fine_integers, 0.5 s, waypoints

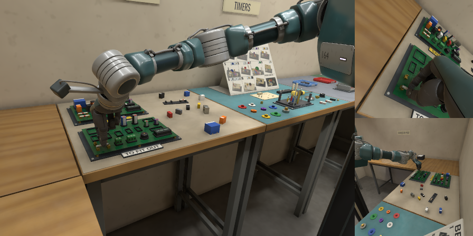R 641 76 891, 0 0 -100, 60 -80 0, 0, tips 15 40 125, 16 54 126, 6 44 74, -10 40 66, -21 39 60. Base. Camera 398 572 1178, 9 -92 -38, -99 -12 5
64134,7591,89061,-29778,-10009,-40,0,1549,3982,12451,1632,5369,12607,630,4360,7409,-981,4017,6620,-2089,3869,5989,0,0,0

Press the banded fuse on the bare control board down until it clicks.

63947,7479,87812,-29774,-10012,-38,7,1544,4922,12221,1778,4329,12261,629,4360,7109,-981,4017,6320,-2089,3869,5789,-2,-6,0
